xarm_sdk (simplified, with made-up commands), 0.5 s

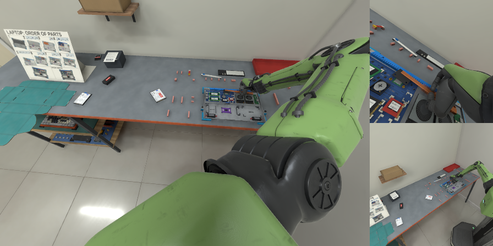R 414 -643 19, 12 -5 -99, 78 -62 12, 0, tips 19 36 107, 19 56 107, 7 46 62, -10 43 55. Base. Camera 108 -37 608, 44 -27 -86, -53 -85 0
arm.set_servo_cartesian([414.3, -643.0, 19.0, 173.0, -2.1, 52.0])
arm.set_gripper_position(0)
arm.move_thumb(18.6, 35.7, 106.5)
arm.move_index(18.8, 56.0, 107.2)
arm.move_middle(6.5, 45.5, 62.3)
arm.move_ring(-10.0, 43.0, 55.3)
base.move(0.0, 0.0, 0.0)

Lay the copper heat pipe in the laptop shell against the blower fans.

arm.set_servo_cartesian([414.1, -642.9, 20.4, 173.2, -1.5, 52.7])
arm.move_thumb(19.6, 43.9, 102.3)
arm.move_index(19.8, 50.4, 104.4)
arm.move_middle(6.5, 45.6, 62.3)
arm.move_ring(-10.0, 43.1, 55.2)
